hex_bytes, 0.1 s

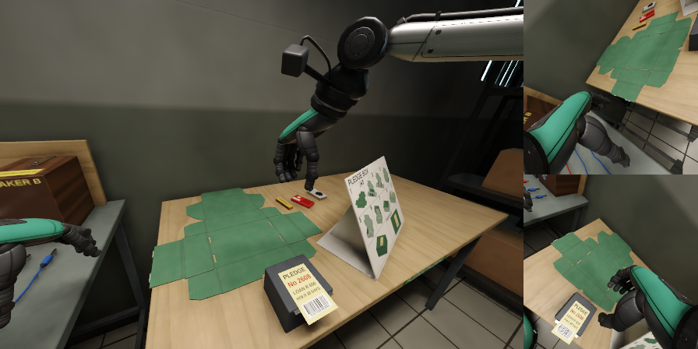R 74 136 315, 8 99 -14, -53 17 83, 51, tips 14 13 124, 21 80 125, 4 80 125, -12 81 122, -27 83 109. L -321 279 197, 0 100 0, -14 0 -99, 96, tips 15 12 123, 21 -106 124, 4 -106 125, -13 -107 122, -28 -104 102. Base. Head -12 9. Camera 452, 2 38 93, 100 -5 0

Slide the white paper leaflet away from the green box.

80080080080080080076680080080080080080080080080080080080080080080080080080080080080000080080080080080080080080080080080080080080080083571581E800800
